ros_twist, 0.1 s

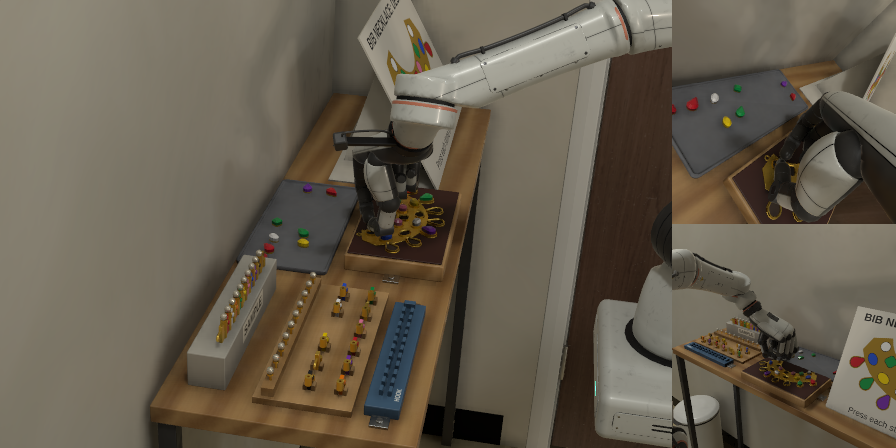R 551 59 891, -1 -1 -100, 43 -90 1, 0, tips 24 50 155, 26 78 158, 9 62 95, -14 59 85, -30 57 77. Base. Camera 338 1573 1685, 16 -87 -46, -98 -19 4

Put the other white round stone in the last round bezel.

twist: {linear: {x: 0.000, y: -0.003, z: -0.012}, angular: {x: 0.00, y: 0.00, z: 0.00}}
gripper: {position: 0.000}
thumb: {thumb_x: 0.000, thumb_y: 0.000, thumb_z: 0.000}
index: {index_x: 0.000, index_y: 0.000, index_z: 0.000}
middle: {middle_x: 0.000, middle_y: 0.000, middle_z: 0.000}
ring: {ring_x: 0.000, ring_y: 0.000, ring_z: 0.000}
little: {little_x: 0.000, little_y: 0.000, little_z: 0.000}
cmd_vel: {linear: {x: 0.000, y: 0.000}, angular: {z: 0.00}}
